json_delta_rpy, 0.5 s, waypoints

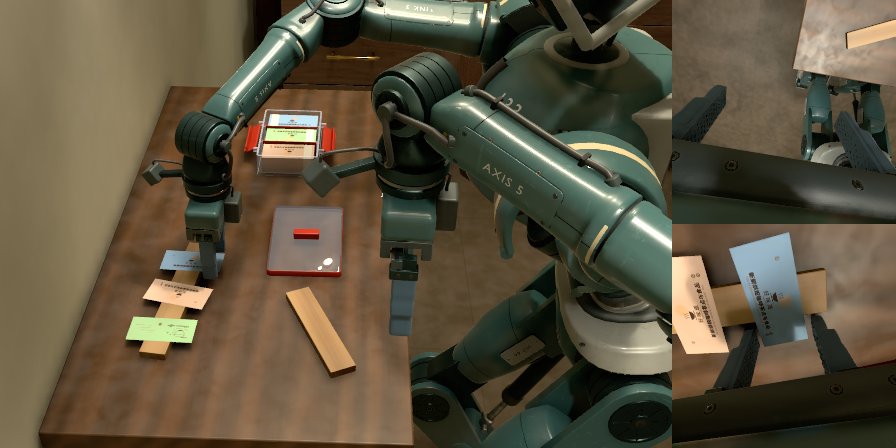R 514 6 22, 0 0 -100, 1 -100 0, 54. L 239 341 282, 0 0 -100, 0 -100 0, 110. Base. Camera 256 1009 849, 6 -80 -60, -100 -9 1

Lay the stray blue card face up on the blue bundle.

{"right": {"position": {"x": -0.7, "y": 1.6, "z": -0.1}, "rotation": {"roll": 0.0, "pitch": -0.1, "yaw": 0.0}, "grip": 0.45}, "base": {"forward": -0.1, "left": -0.1, "turn_left": 0.0}}
